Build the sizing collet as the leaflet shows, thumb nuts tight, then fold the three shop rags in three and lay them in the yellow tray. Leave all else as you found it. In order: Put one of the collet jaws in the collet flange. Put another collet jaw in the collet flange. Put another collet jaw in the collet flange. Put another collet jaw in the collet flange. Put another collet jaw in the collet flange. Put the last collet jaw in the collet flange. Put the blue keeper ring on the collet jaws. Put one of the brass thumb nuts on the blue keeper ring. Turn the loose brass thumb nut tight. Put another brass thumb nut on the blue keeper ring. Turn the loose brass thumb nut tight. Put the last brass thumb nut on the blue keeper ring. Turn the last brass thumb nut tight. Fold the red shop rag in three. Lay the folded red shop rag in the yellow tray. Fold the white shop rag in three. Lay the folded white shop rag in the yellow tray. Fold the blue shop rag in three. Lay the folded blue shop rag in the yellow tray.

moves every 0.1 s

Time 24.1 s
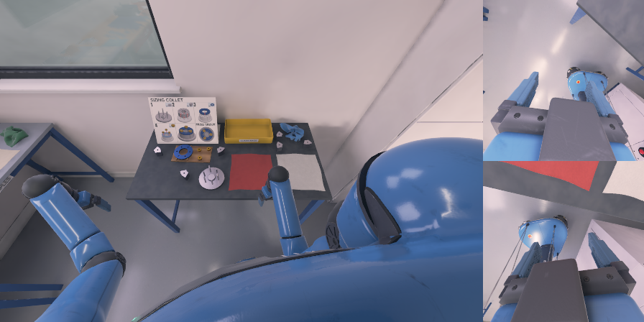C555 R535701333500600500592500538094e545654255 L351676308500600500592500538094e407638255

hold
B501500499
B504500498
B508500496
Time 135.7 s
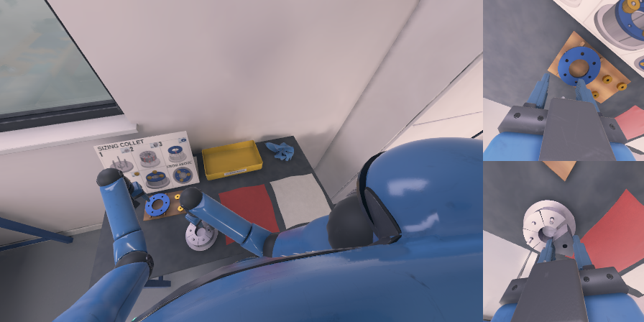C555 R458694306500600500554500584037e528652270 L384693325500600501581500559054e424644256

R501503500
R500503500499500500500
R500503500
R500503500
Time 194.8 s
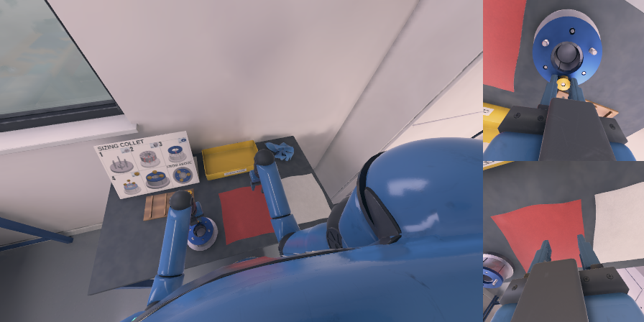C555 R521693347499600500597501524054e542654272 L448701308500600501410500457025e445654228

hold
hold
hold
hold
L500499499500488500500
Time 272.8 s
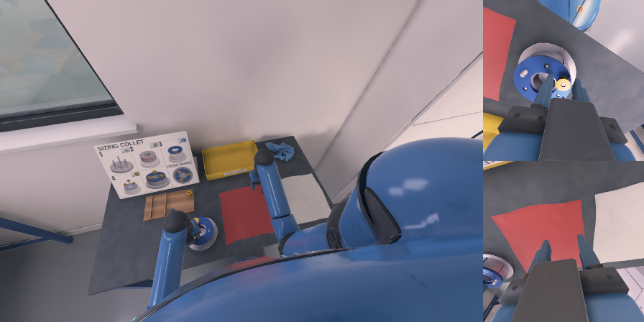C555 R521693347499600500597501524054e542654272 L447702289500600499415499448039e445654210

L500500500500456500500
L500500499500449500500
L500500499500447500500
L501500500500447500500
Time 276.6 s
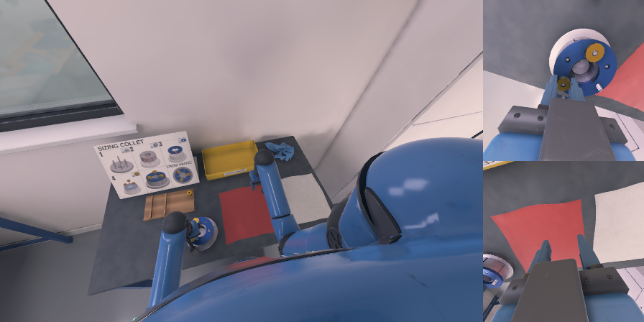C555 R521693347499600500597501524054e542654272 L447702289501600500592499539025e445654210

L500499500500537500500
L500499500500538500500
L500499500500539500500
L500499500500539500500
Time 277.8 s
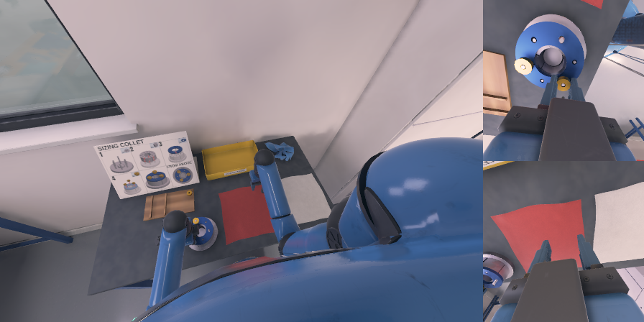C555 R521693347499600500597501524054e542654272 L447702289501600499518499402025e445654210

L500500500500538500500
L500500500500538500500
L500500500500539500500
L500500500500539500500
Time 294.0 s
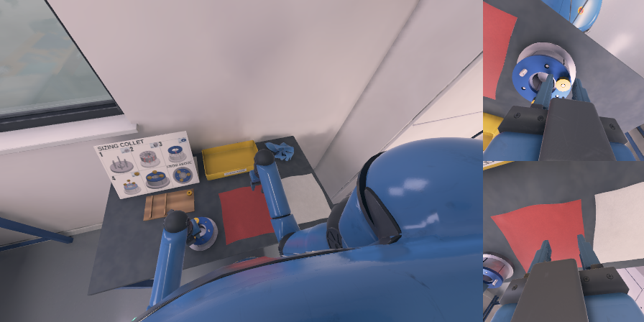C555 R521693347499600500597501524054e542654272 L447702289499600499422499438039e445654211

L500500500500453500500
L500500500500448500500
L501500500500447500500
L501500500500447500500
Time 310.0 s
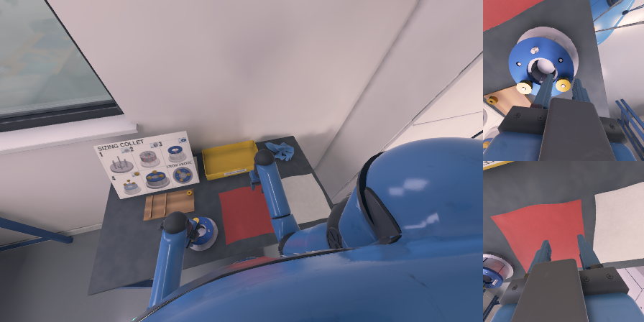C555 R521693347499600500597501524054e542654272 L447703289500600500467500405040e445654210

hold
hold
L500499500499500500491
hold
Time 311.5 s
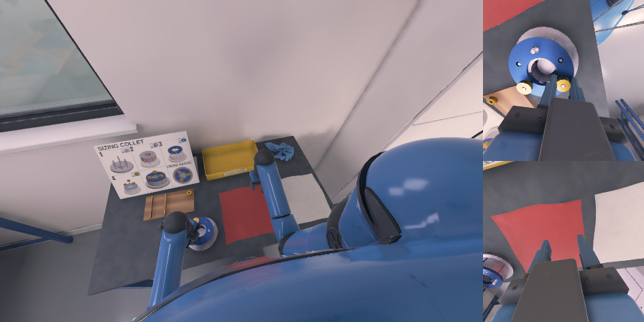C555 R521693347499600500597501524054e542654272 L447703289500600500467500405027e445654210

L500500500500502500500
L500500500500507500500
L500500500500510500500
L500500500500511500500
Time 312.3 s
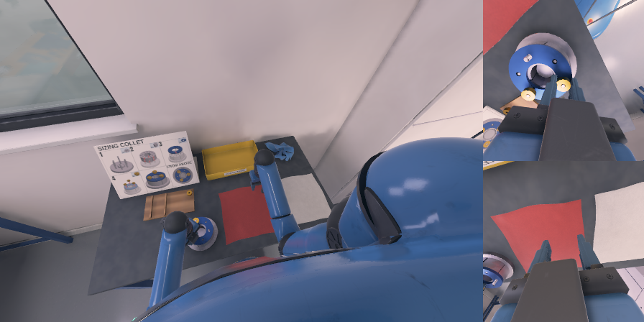C555 R521693347499600500597501524054e542654272 L447703289500600500446500416026e445654210

L500500500500510500500
L500500500500510500500
L500500500500510500500
L500500500500510500500
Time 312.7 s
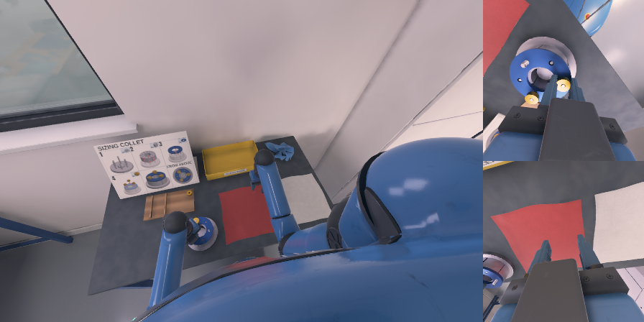C555 R521693347499600500597501524054e542654272 L447703289500600500432500427025e445654210

L500500500500510500500
L500500500500510500500
L501500499500508500500
L501500499500506500500
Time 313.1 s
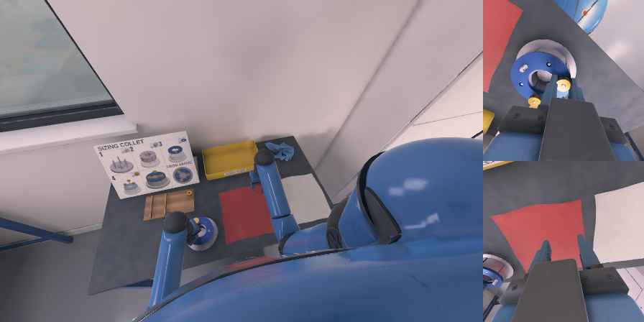C555 R521693347499600500597501524054e542654272 L447703289500600500424500435025e445654210

L500499499500506500500
L500499500500505500500
L500499500500505500500
L500499500500505500500
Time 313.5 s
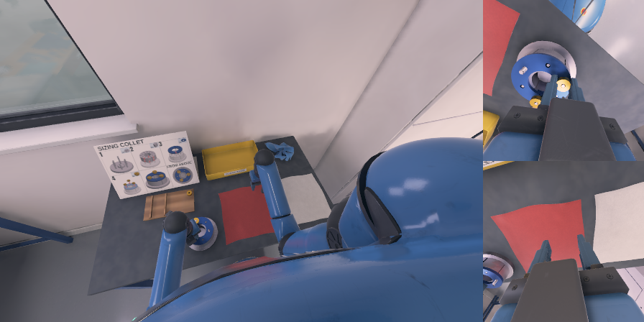C555 R521693347499600500597501524054e542654272 L447703289500600500421500439025e445654210

L500499500500505500500
L500499500500505500500
L500500500500499500500
hold
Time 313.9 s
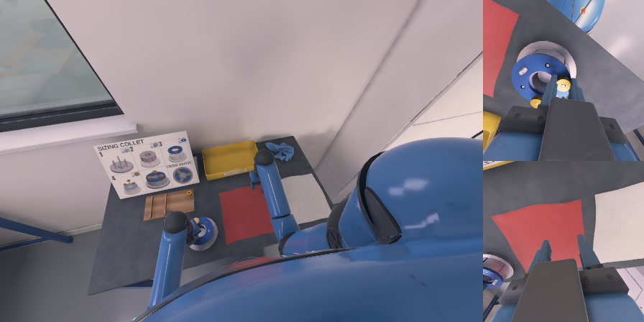C555 R521693347499600500597501524054e542654272 L447703289500600500420500440025e445654210

hold
hold
hold
L500500500500500500515
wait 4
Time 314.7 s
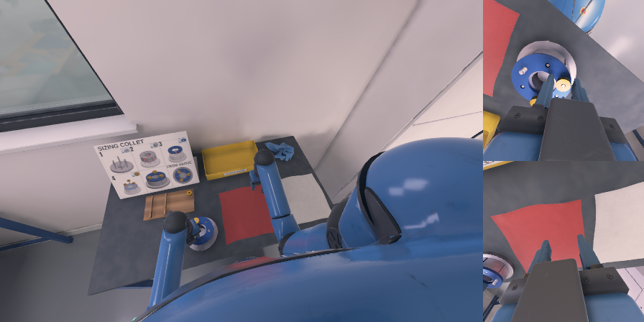C555 R521693347499600500597501524054e542654272 L447703289500600500420500440040e445654210

hold
hold
hold
L500499500500488500500
L500499500500467500500
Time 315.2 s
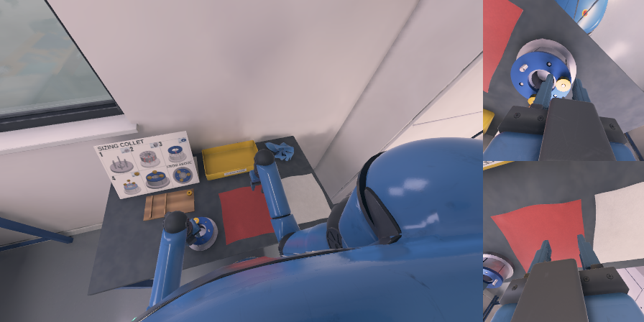C555 R521693347499600500597501524054e542654272 L447703289500600500425500434040e445654210

L500500499500453500500
L501500499500461500500
L501500500500482500500
L500500500500496500500
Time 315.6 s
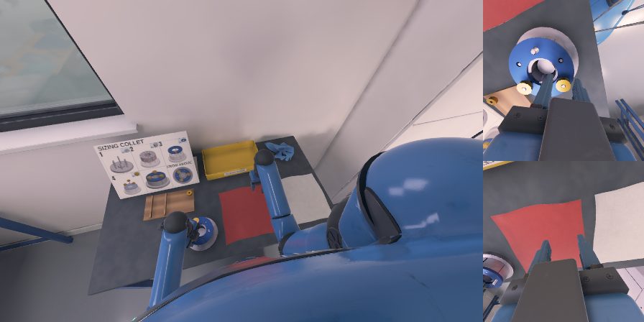C555 R521693347499600500597501524054e542654272 L447703289500600500467500405040e445654210

hold
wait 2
L500500500500500500460
hold
hold
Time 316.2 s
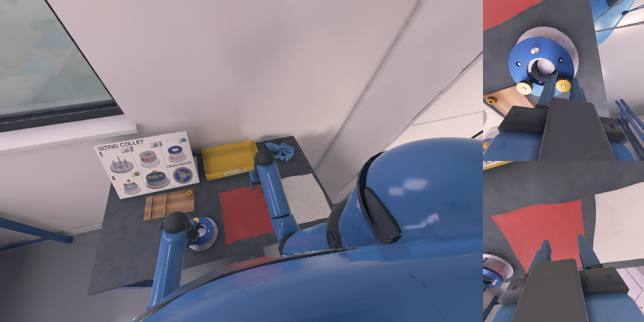C555 R521693347499600500597501524054e542654272 L447703289500600500468500405027e445654210

hold
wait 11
L500499500500503500500
L500499500500507500500
L500499500500510500500
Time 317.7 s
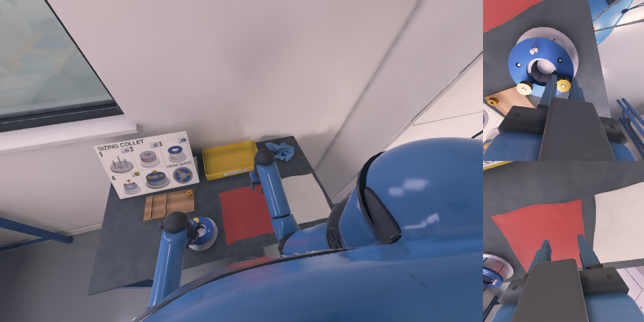C555 R521693347499600500597501524054e542654272 L447703289500600500464500407027e445654210

L500499500500510500500
L500499500500507500500
L500499500500505500500
L500500500500505500500
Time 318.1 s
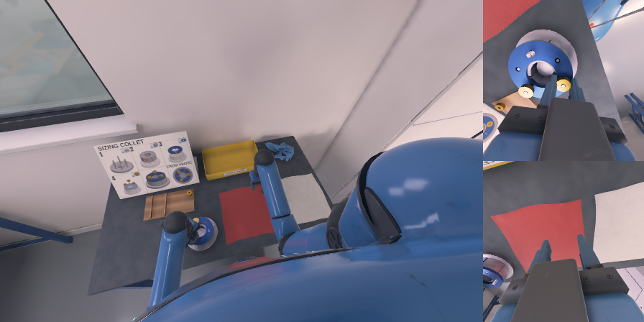C555 R521693347499600500597501524054e542654272 L447703289500600500455500411027e445654210

L500500500500505500500
L500500500500507500500
L500500500500510500500
L500500500500498500500
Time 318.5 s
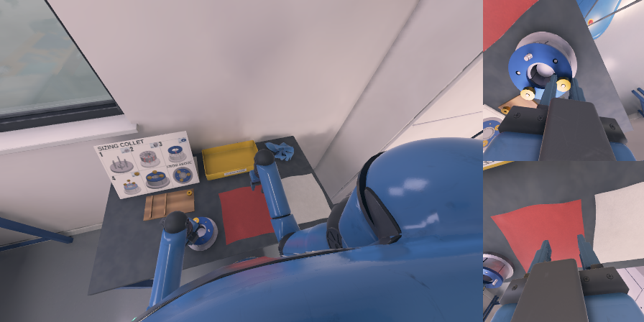C555 R521693347499600500597501524054e542654272 L447703289500600500448500415027e445654210

hold
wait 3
L500500500500499500513
hold
hold
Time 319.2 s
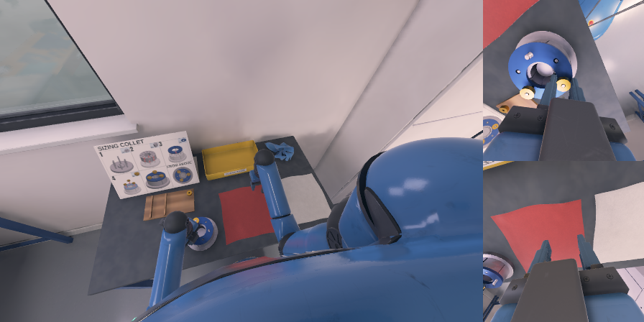C555 R521693347499600500597501524054e542654272 L447703289500600500450500413027e445654210

hold
hold
hold
hold
L500493500500500500504
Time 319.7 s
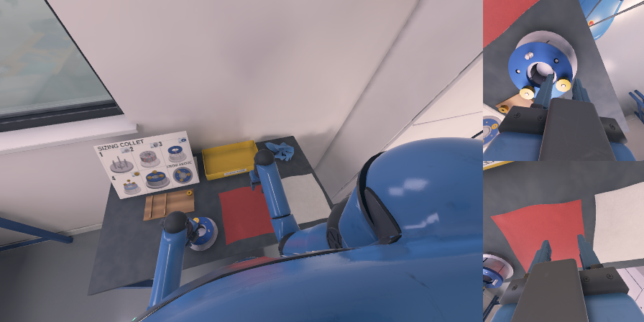C555 R521693347499600500597501524054e542654272 L447703289500600500451500413040e445654210

L500487501
L499483506500496500500
L497482511500492500500
L495489517500489500500
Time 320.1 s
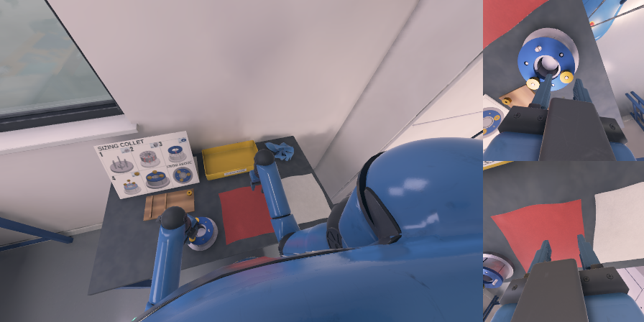C555 R521693347499600500597501524054e542654272 L446697291500600500455500411044e445654214

L494497521500486500500
L494501522500484500500
L494502522500484500500
L493501522500485500500
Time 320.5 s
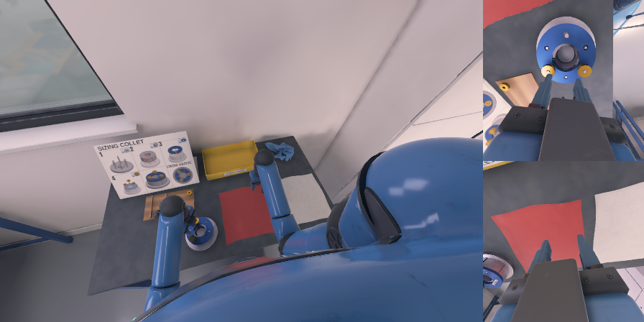C555 R521693347499600500597501524054e542654272 L443696301500600500478500402044e445654223

L494501522500485500500
L494501522501485500500
L494501522501485500500
L494501522500485500500
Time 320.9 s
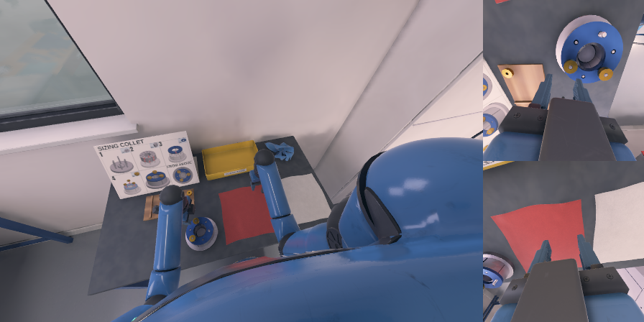C555 R521693347499600500597501524054e542654272 L441696310500600500499500400044e444653233

L494501522500485500500
L494501522500485500500
L494501522500484500500
L493501522500484501500
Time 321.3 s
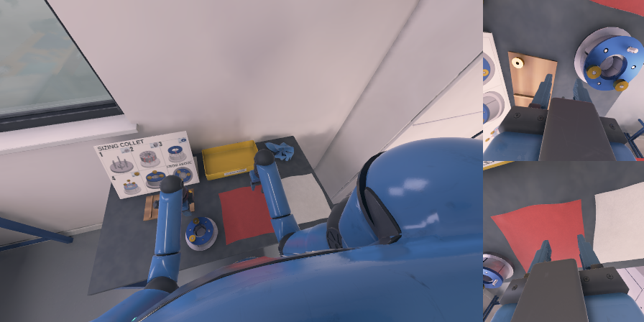C555 R521693347499600500597501524054e542654272 L438697321501600500526499403044e443651243

L493502521500485501500
L494502521501485500500
L494501522501485500500
L494501522500485500500
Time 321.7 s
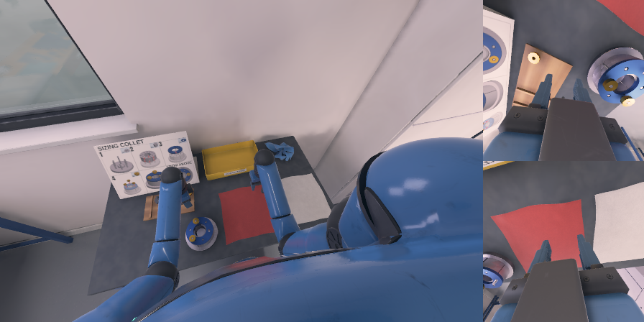C555 R521693347499600500597501524054e542654272 L435698330500600500545500411044e442649252

L494501522500485500500
L494502521501485500500
L494505521500486500500
L494514522500490500500
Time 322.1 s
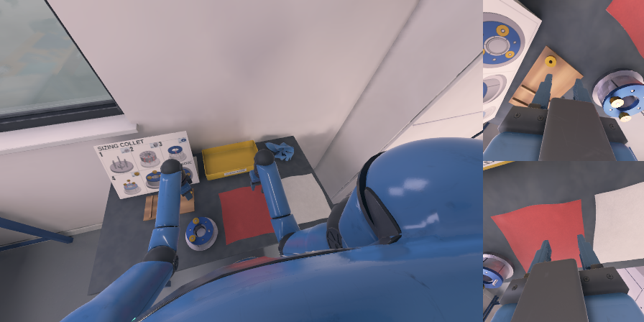C555 R521693347499600500597501524054e542654272 L432700341500600500567500425044e441644262

L494522522501495500500
L495521517
L497514510
L499506504
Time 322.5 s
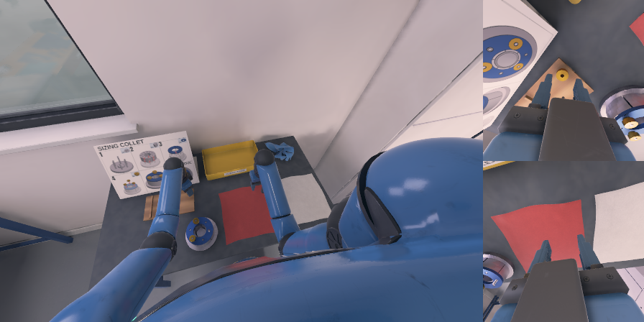C555 R521693347499600500597501524054e542654272 L430708348500600500570500429044e439640269

L500501501500500500500
hold
hold
hold
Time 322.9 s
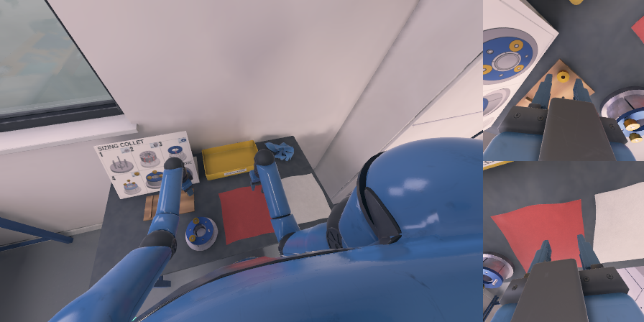C555 R521693347499600500597501524054e542654272 L430708349500600500570500429044e439639270

hold
L500501499
L500503499
L500505500
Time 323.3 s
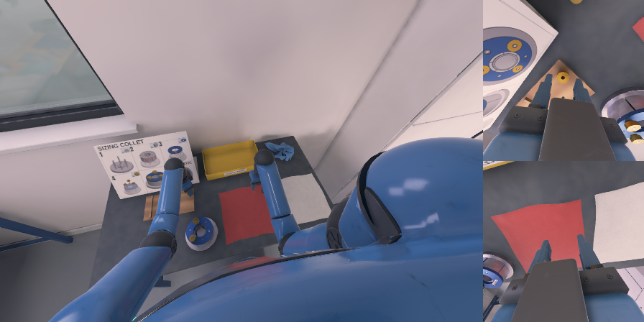C555 R521693347499600500597501524054e542654272 L430709349500600500570500429044e439639270

L500505500500499500500
L499506500
L499506500
L500505500
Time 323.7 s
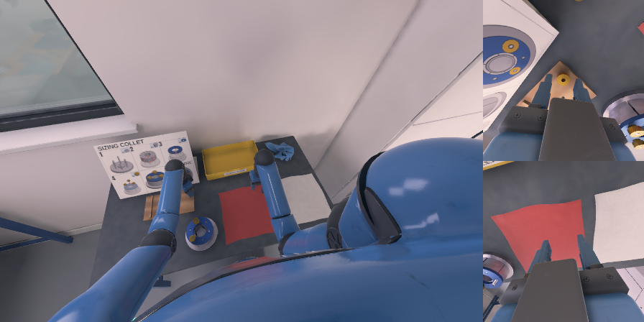C555 R521693347499600500597501524054e542654272 L429712348500600500571500429044e439639270

L500505500
L500505500
L500505500
L500505500
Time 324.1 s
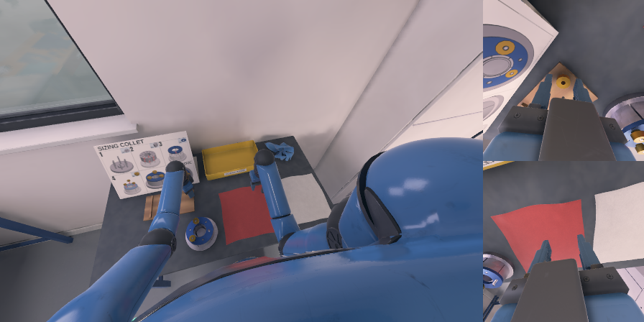C555 R521693347499600500597501524054e542654272 L429715349500600500571500429044e439639271

L500504500
L500503499
hold
hold
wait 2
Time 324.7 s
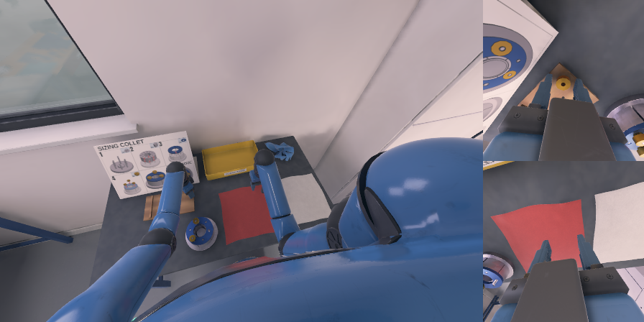C555 R521693347499600500597501524054e542654272 L429716349500600500571500429044e439638271

L500499500500500501460
L500499500500500500460
L500500500500500500460
L500500500500500500462
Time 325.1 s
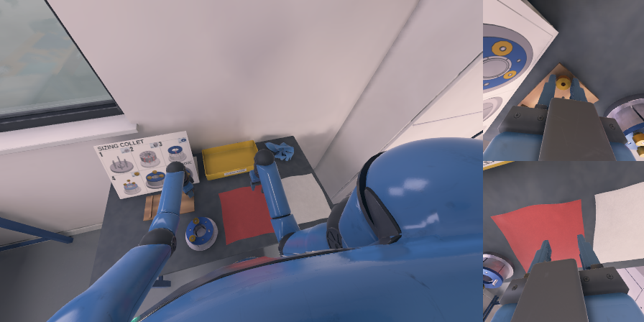C555 R521693347499600500597501524054e542654272 L429716349500600500571500429031e439638271

hold
hold
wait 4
L500494499
L501486499
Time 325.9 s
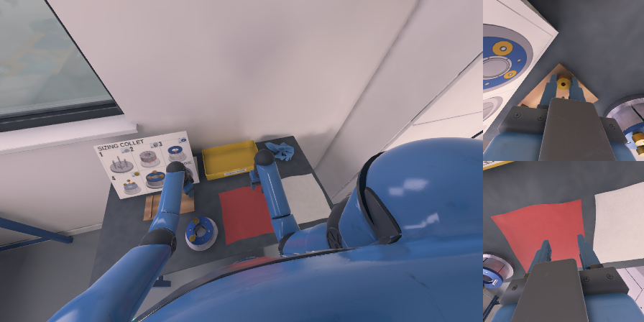C555 R521693347499600500597501524054e542654272 L429715348500600500571500429027e439639271

L502474498
L503464496
L506463490500499500500
L510467485500497500500
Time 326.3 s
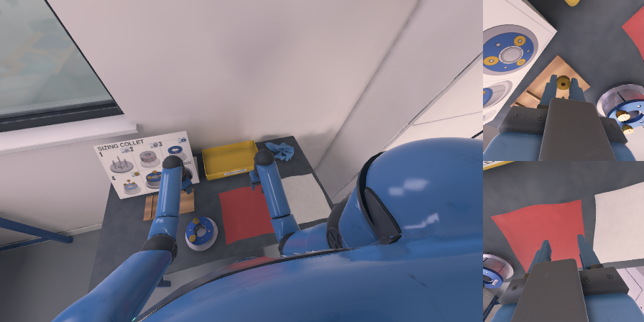C555 R521693347499600500597501524054e542654272 L431703347500600500571500429027e440642266

L514477479499492500500
L517485473499487500500
L520492469500485500500
L522496467500486500500
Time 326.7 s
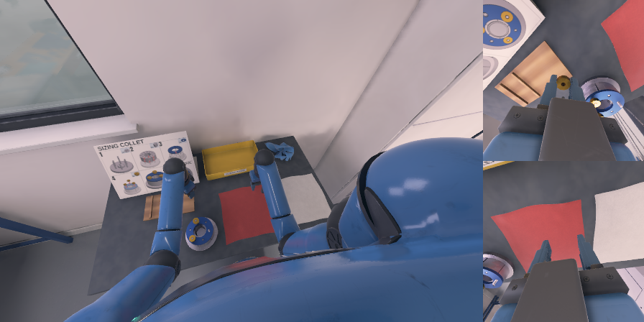C555 R521693347499600500597501524054e542654272 L438693335500600501582501443027e443647256

L523498466499486500500
L522498466500486499500
L522497466500486499500
L523497466499486500500
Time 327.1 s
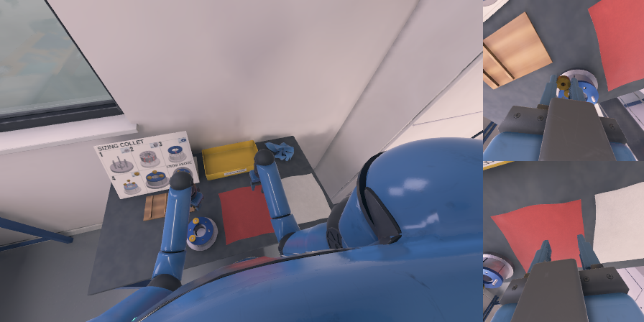C555 R521693347499600500597501524054e542654272 L447692322500600501591501459027e446652242

L523498466499486500500
L522498466500486499500
L522497466500486499500
L521497468500486500500
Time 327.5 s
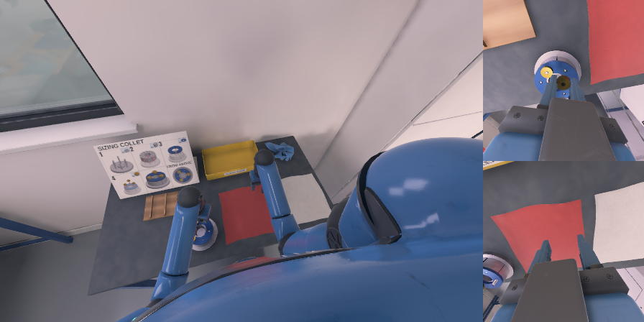C555 R521693347499600500597501524054e542654272 L459691305500600501599500483027e446654228

L516498476500490500500
L509499485499494500500
L504499494499497499500
hold
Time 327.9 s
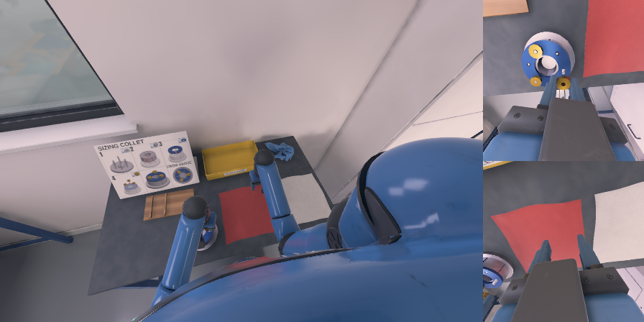C555 R521693347499600500597501524054e542654272 L464690297500600500600500494027e445654223

L500500501500500500500
L500500500
hold
L500501500
